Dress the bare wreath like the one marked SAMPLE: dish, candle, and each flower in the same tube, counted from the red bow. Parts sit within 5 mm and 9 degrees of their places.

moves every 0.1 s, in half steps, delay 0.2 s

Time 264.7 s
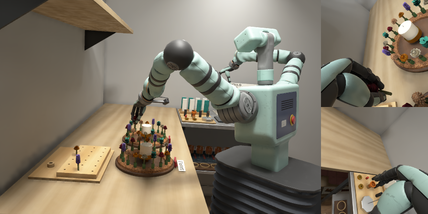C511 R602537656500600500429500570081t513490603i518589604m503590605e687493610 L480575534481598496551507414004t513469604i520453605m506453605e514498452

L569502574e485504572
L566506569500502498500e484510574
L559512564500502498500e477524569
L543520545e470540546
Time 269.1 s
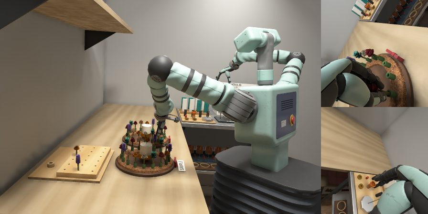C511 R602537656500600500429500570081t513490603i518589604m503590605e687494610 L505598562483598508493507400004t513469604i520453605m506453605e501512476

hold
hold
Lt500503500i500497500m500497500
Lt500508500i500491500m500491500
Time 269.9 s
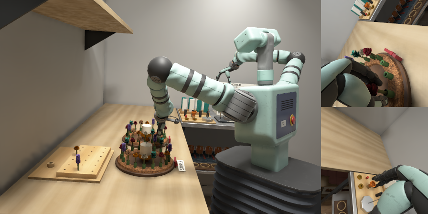C511 R602537656500600500429500570081t513490603i518589604m503590605e687494610 L505599562483598508493507400022t513478604i520443605m506443605e501513477

L502478499
L500460498
L501436496
L501414496e537430492
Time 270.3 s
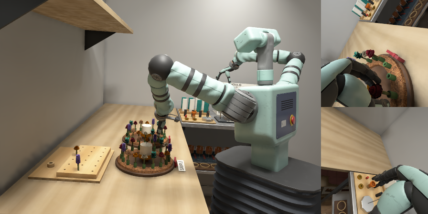C511 R602537656500600500429500570081t513490603i518589604m503590605e687494610 L505596562483598508493507400028t513481604i520440605m506440605e502511477

L502412499e533444483
L502424500e518472476
L500454498e505496481
L500486498e496506491
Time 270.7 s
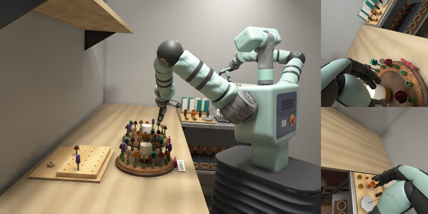C511 R603537656500600500429500570081t513490603i518589604m503590605e687493610 L505578562483598508493507401029t513481604i520440605m506440605e508499473

L500512498e491514502
L500524498e490516508
L502518499e493510511
hold
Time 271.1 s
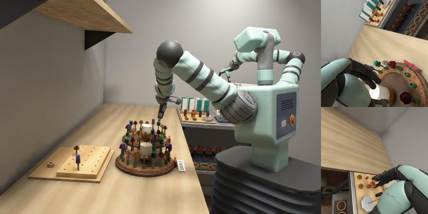C511 R602537656500600500429500570081t513490603i518589604m503590605e687494610 L505577562483598508493507400029t513481604i520440605m506440605e508499471

hold
hold
hold
L491494496502498500500
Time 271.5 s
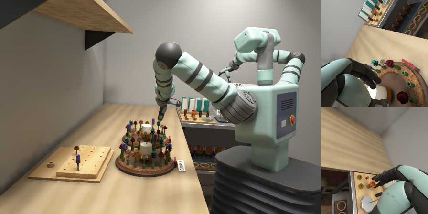C511 R603537656500600500429500570081t513490603i518589604m503590605e687494610 L505579562483598508493507400029t513481604i520440605m506440605e507500472

L470486489501492504500
L442476478502484511500e507490479
L412464464503478515500e514484468
L389450449504470517500e517488457
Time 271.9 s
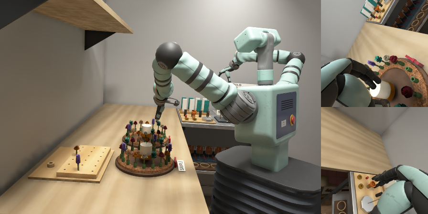C511 R602537656500600500429500570081t513490603i518589604m503590605e687494610 L500577560480598508497507400029t513481604i520440605m506440605e507500470

L371440430506464518500e517494445
L357434410508458518500e517500436
L353436391510452517500e516508432
L358446371511450513500e514520431
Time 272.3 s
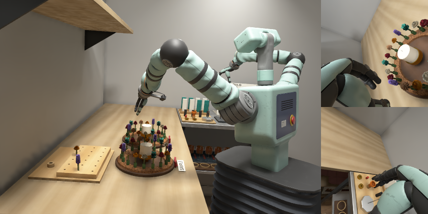C511 R602537656500600500429500570081t513490603i518589604m503590605e687494610 L474566548467594505519512403029t513481604i520440605m506440605e511498460

L369462361510450509500e512532435
L385486361510450502500e504544441
L401514371511454497500e497554452
L420540388510460492500e490560465
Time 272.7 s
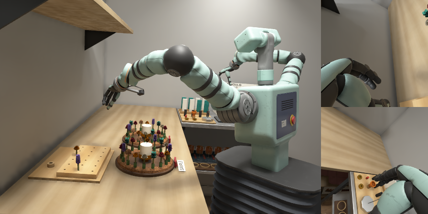C511 R602537656500600500429500570081t513490603i518589604m503590605e687494610 L444557520460592500552523417029t513481604i520440605m506440605e514504443

L439560413505468487500e480566479
L454572444504474484500e473570492
L468578472502480484500e468568507
L476574496497488485500e466556521
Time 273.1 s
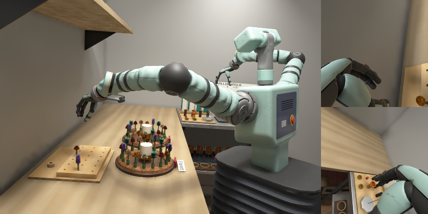C511 R602537656500600500429500570081t513490603i518589604m503590605e687494610 L427568498469595497574522436029t513481604i520440605m506440605e512516435

L485568513495494486500e466548529
L490554522495496488500e469534534
L494540523494498492500e476524531
L499526522495500495500e481518526
